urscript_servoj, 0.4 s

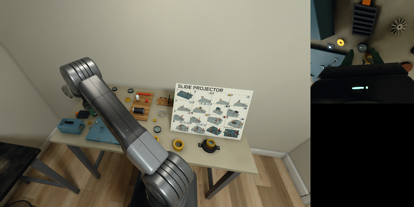R joints -58 69 49 0 61 128, 474 541 43, -1 0 -100, 94 34 -1, 53. Torso joints 526. Base. Camera -88 17 751, 70 12 -70, 17 -99 0
servoj([-1.0106, 1.2106, 0.8599, 0.0075, 1.0720, 2.2286])
rq_move(133)
set_torso([0.526])
set_base([0.000, 0.000, 0.0000])

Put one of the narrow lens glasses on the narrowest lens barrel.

servoj([-1.0113, 1.2517, 0.8533, 0.0078, 1.0361, 2.2288])
